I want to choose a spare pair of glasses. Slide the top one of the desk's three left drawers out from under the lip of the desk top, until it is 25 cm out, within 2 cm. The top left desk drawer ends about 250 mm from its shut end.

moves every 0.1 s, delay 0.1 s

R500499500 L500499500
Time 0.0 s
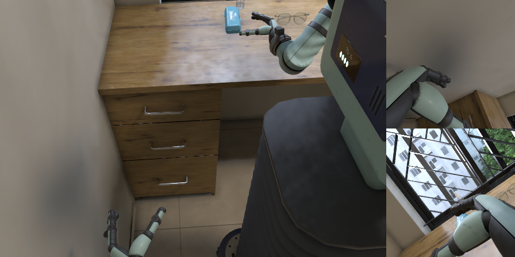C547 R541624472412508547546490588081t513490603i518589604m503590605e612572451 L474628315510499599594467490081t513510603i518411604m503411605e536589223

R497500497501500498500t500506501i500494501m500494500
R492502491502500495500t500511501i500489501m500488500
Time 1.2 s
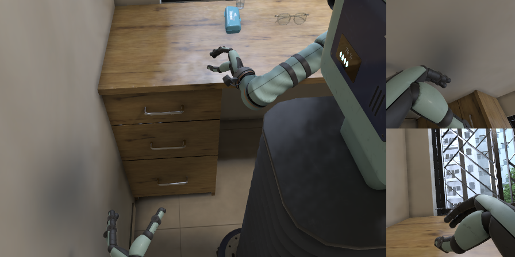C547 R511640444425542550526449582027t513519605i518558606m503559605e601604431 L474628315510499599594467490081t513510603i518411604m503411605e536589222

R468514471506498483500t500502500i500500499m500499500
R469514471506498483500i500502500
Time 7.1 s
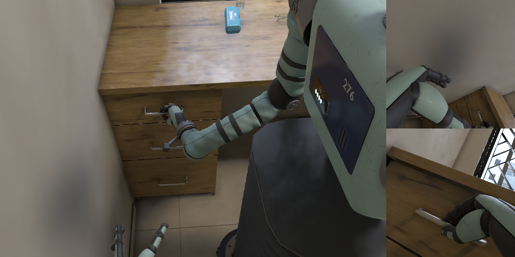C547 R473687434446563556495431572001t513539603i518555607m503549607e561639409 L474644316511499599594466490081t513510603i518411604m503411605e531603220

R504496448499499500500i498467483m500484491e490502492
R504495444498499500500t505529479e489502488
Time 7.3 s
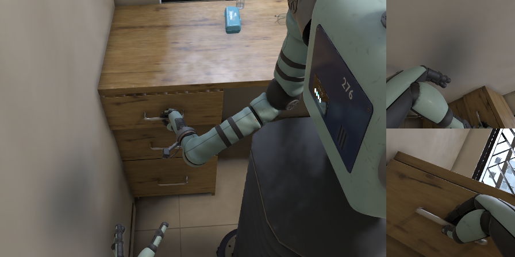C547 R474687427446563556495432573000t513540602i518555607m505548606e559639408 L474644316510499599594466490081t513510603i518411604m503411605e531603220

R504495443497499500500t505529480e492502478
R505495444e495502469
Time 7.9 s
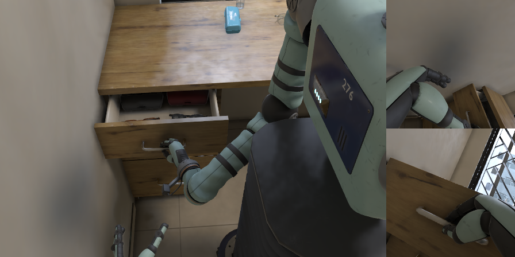C547 R476687395446566552495436577000t513540602i517555607m503547606e555640392 L474644316510499599594466490081t513510603i518411604m503411605e531603219

R505495454498499500500e483496480
R504495462e484496484
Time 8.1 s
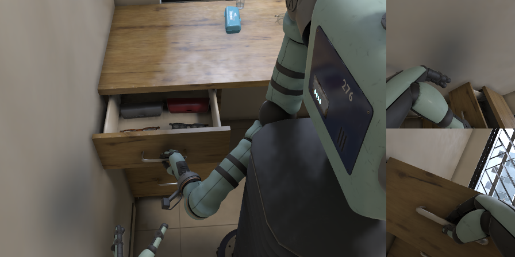C547 R477687385446567551495437577000t513540602i517554607m503547606e552640387 L474644316510499599594466490081t513510603i518411604m503411605e531603219

R503495470499499500500e487497487
R503495479e492497491
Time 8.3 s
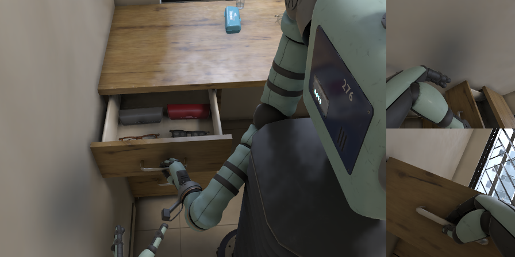C547 R477687378446567551495437578000t513540602i517554607m503546605e548639384 L474644316510499599594466490081t513510603i518411604m503411605e531603219

Re496498495
hold
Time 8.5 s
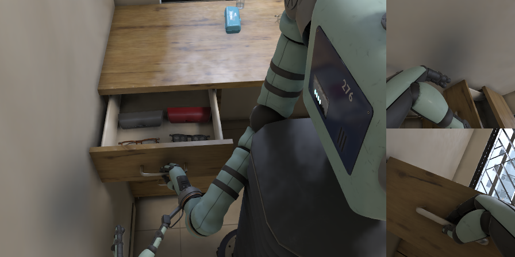C547 R478687374446568550494438578000t513540602i517554607m503546605e546639383 L474644316510499599594466490081t513510603i518411604m503411605e531603219

hold
Rt502516492i499482494m500493497
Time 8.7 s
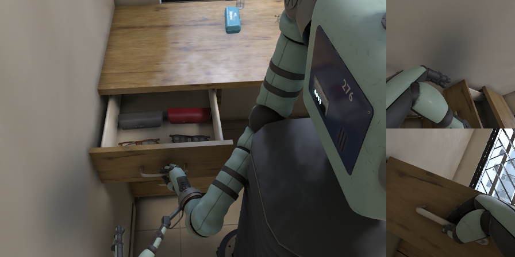C547 R478687374446568550494438578000t513540602i517554607m503546605e546639383 L474644316510499599594466490081t513510603i518411604m503411605e531603219

R502495493500500500500t500501500i500499500m500499500
Rt500499500i500501500m500501500
Rt500499500i500500499m501500499
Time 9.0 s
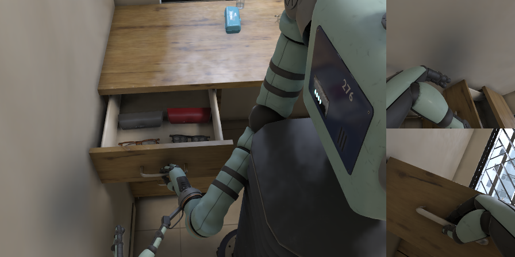C547 R478687374446568550494438578000t512540602i517556607m503548606e546639383 L474644315510499599594466490081t513510603i518411604m503411605e531603219

Rt500498500i500499499m501499498
Rt500497500i500499499m501499498
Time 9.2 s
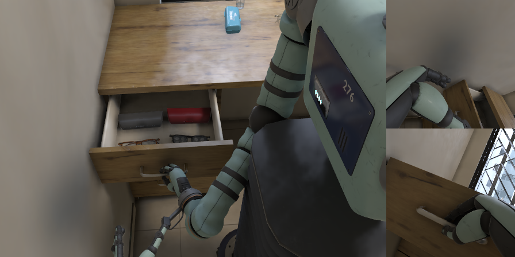C547 R478687373446568550494438578004t512539602i517559607m503552608e546639383 L474644315510499599594466490081t513510603i518411604m503411605e531603219

Rt500488501i500503498m501504497
Rt500482502i501507498m501511497
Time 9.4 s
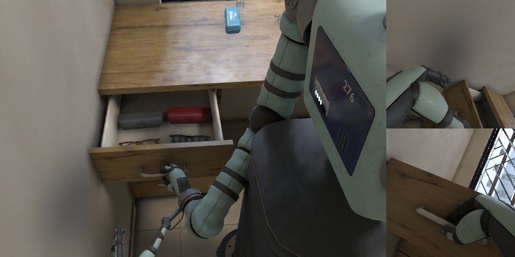C547 R478687373446568550494438578007t512538602i517560607m503554607e546639382 L474644315510499599594466490081t513510603i518411604m503411605e531603219

Rt500482502i501508498m501511497
Rt500487501i501504499m500508497
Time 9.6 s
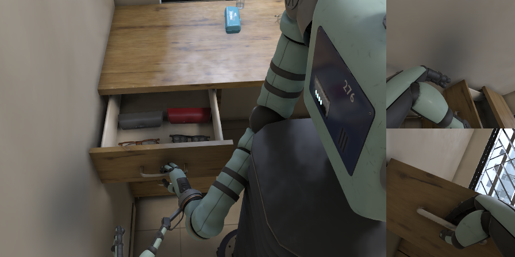C547 R478687373446568550494438578019t512529603i517563605m504559606e546638382 L474644315510499599594466490081t513510603i518411604m503411605e531603219

Ri500499500m500503499
Ri500496501m500499501
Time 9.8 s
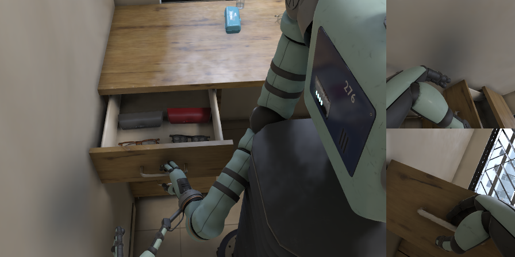C547 R478686372446568550494438578034t512519604i518567605m504565604e546638382 L474644315510498599594466490081t513510603i518411604m503411605e531603219

R503495499m500497502
R508488495e506501503
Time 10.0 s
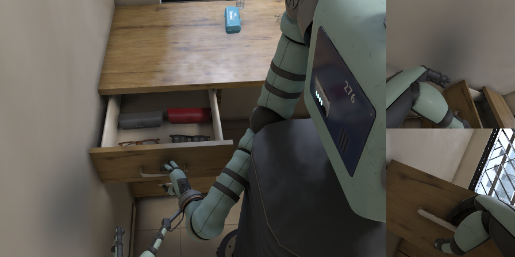C547 R478686372446568550494438578036t512517604i518565605m504566604e546638382 L474644315510498599594466490081t513510603i518411604m503411605e531603219

R512481492499499500500t500499500e508502507
R512476491497498499500e511503509
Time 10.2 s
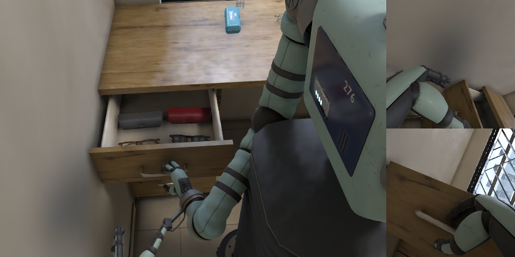C547 R479684371446568550494438578035t512516604i518563606m504564605e547639382 L474644315511498599594466490081t513510603i518411604m503411605e531603220

R510471490495496496500e514503510
R508465489492494494500e518503510
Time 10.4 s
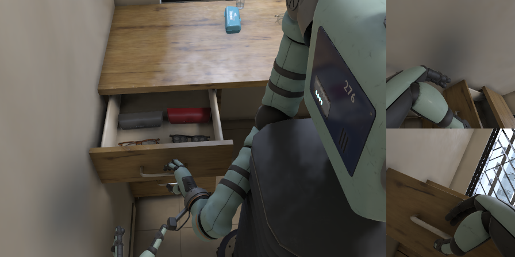C547 R482679369446570547492440580035t512516604i518563606m504563605e550639385 L474644315511498599594466490081t513510603i518411604m503411605e531603220

R506465491491493494500
R504473494493495495500
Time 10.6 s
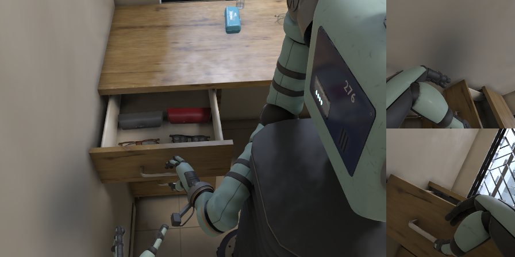C547 R484672366448575540486446583035t512516604i518563606m504563605e554640387 L474644315511498599594466490081t513510603i518411604m503411605e531603220

R502483497496497497500
R501492499
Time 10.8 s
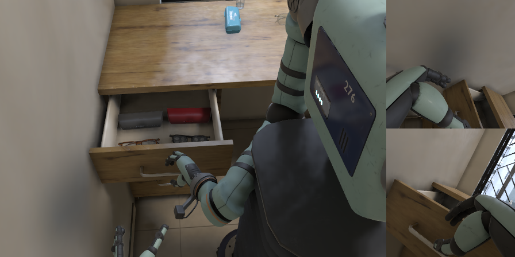C547 R485666364450580533480452585035t512516604i518563606m504563605e558640388 L474644315511498599594466490081t513510603i518411604m503411605e531603220

hold
R500499501
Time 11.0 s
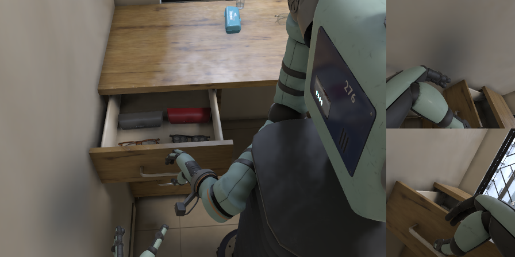C547 R485664363450581532478453586035t512516604i518563606m504563605e558640388 L474644315510498599594466490081t513510603i518411604m503411605e531603220

hold
hold
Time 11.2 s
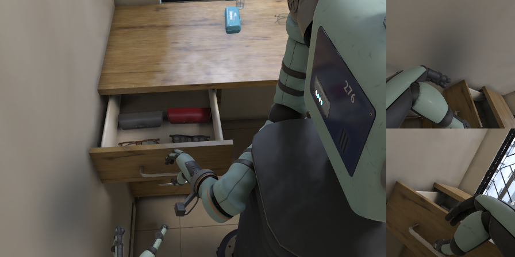C547 R485664363450581532478453586035t512516604i518563606m504563605e558640388 L474644315510498599594466490081t513510603i518411604m503411605e531603220

hold
hold
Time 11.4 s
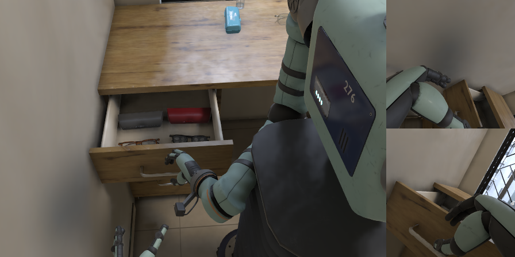C547 R485664363450580532479453585035t512516604i518563606m504563605e558640388 L474644315510498599594466490081t513510603i518411604m503411605e531603220

hold
hold
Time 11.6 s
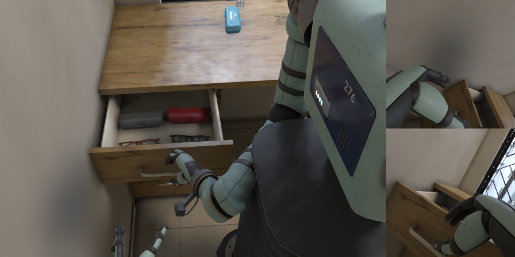C547 R485664363450580532479453585035t512516604i518563606m504563605e558640388 L474644315510498599594466490081t513510603i518411604m503411605e531603220

hold
hold
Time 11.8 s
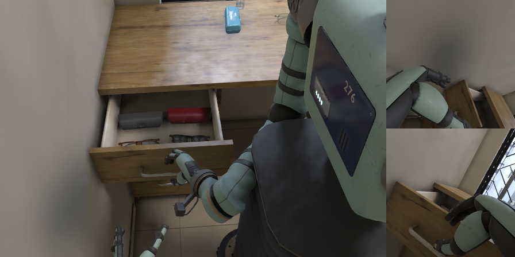C547 R485664363450580532479453585035t512516604i518563606m504563605e558640388 L474644315510498599594466490081t513510603i518411604m503411605e531603220

hold
hold
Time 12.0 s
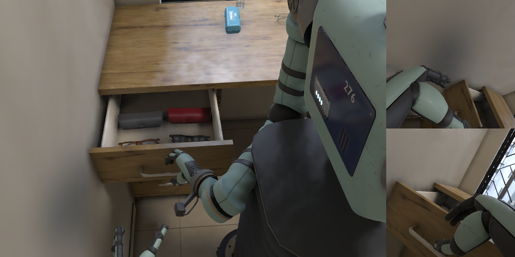C547 R485664363450580532479453585035t512516604i518563606m504563605e558640388 L474644315510498599594466490081t513510603i518411604m503411605e531603220

done
